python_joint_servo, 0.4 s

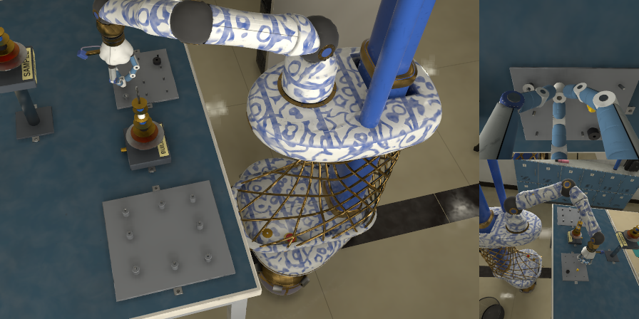R joints -12 63 -58 88 58 62 58, 545 -209 845, 0 -1 -100, -48 -88 0, 13, tips 0 -14 146, 13 7 146, -13 8 146. Torso joints 531. Base. Camera 519 946 2028, -16 -55 -82, -97 24 3
arm.servo_j([-0.207, 1.099, -1.007, 1.531, 1.010, 1.088, 1.021])
arm.gripper.move(0.013)
arm.move_thumb(0.000, -0.014, 0.146)
arm.move_index(0.013, 0.007, 0.146)
arm.move_middle(-0.013, 0.008, 0.146)
torso.move(0.531)
base.move(0.000, 0.000, 0.000)

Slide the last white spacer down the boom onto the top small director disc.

arm.servo_j([-0.229, 1.047, -1.063, 1.521, 0.969, 1.157, 1.042])
arm.gripper.move(0.000)
arm.move_thumb(0.000, -0.008, 0.143)
arm.move_index(0.006, 0.003, 0.142)
arm.move_middle(-0.006, 0.003, 0.142)
